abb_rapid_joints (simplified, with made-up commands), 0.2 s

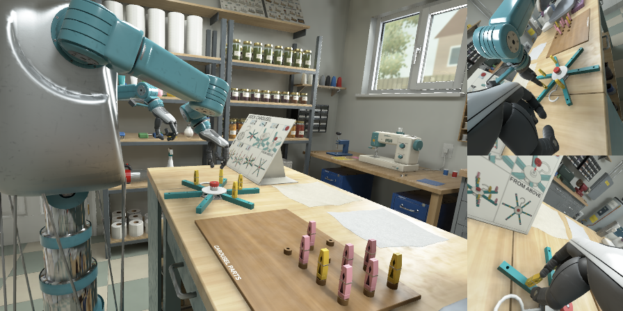R joints 73 2 -93 76 44 -103 127, 491 -35 85, 0 2 -100, 61 -80 -2, 11, tips 15 28 124, 15 64 125, 6 44 74. L joints 52 60 -61 126 70 -58 0, 376 164 153, 0 0 -100, -50 87 0, 6, tips 17 -31 107, 18 -62 108, 6 -44 74. Torso joints 434. Base. Camera -95 -855 316, 62 76 -19, 78 -62 5
T_ROB_R: MoveAbsJ [73.3,2.2,-93.5,75.5,43.5,-103.1,127.1], v10, fine, tool0;
T_ROB_R: g_MoveTo 11.4;
T_ROB_R: Set_thumb [14.9,27.8,123.9];
T_ROB_R: Set_index [15.1,64.1,124.9];
T_ROB_R: Set_middle [6.5,44.1,73.7];
T_ROB_L: MoveAbsJ [51.9,60.0,-60.8,126.2,70.3,-58.5,0.1], v10, fine, tool0;
T_ROB_L: g_MoveTo 6.4;
T_ROB_L: Set_thumb [17.1,-31.5,106.7];
T_ROB_L: Set_index [18.0,-62.3,107.7];
T_ROB_L: Set_middle [6.4,-43.5,73.7];
Set_torso [434.3];
Set_base [0.0,0.0,0.0];

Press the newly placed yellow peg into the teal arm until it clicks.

T_ROB_R: MoveAbsJ [73.2,2.6,-93.2,75.9,44.1,-103.1,126.8], v20, fine, tool0;
T_ROB_R: g_MoveTo 14.8;
T_ROB_R: Set_thumb [14.9,27.9,123.9];
T_ROB_R: Set_index [14.1,72.1,126.9];
T_ROB_R: Set_middle [6.5,44.2,73.4];
T_ROB_L: MoveAbsJ [52.1,59.9,-60.8,126.1,70.4,-58.6,0.1], v10, fine, tool0;
T_ROB_L: g_MoveTo 6.9;
T_ROB_L: Set_thumb [17.1,-31.4,106.7];
T_ROB_L: Set_index [18.0,-62.2,107.7];
T_ROB_L: Set_middle [6.4,-43.6,73.9];
Set_base [-0.1,-0.2,0.0];
